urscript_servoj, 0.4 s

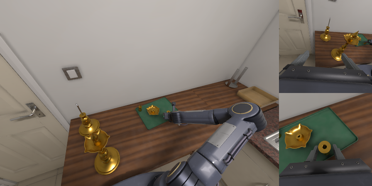R joints 68 50 44 114 38 -34 97, 494 -425 872, 62 -19 -76, -30 -95 -1, 49. L joints 84 -40 -16 137 41 89 64, 185 313 1168, 78 -21 -59, -18 -98 11, 110. Torso joints 576. Base. Head -19 41. Camera 51 -29 1598, 71 -24 -66, -32 -95 0
servoj([1.1884, 0.8658, 0.7738, 1.9853, 0.6563, -0.5885, 1.6846]) # right
rq_move(142) # right
servoj([1.4697, -0.7060, -0.2796, 2.3891, 0.7072, 1.5534, 1.1117]) # left
rq_move(0) # left
set_torso([0.576])
set_base([0.000, 0.000, 0.0000])
set_head([-0.3292, 0.7218])

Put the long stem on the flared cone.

servoj([1.1872, 0.8648, 0.7733, 1.9855, 0.6589, -0.5877, 1.6841]) # right
rq_move(255) # right
set_base([0.000, 0.000, 0.0001])
